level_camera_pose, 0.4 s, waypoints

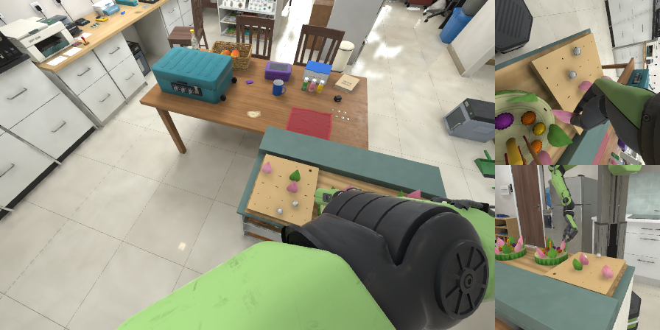R 347 745 302, 47 76 45, -88 38 28, 0, tips 16 39 125, 17 56 125, 7 45 63, -10 43 56. Base. Head -28 58. Camera 897, 0 85 53, 100 0 0
R587686325547576545412538528000t500500500i500500500m500500500r500500500 B500500500 E500500

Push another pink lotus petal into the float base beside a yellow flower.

R587689326550576543414537535000t502511496i501490496
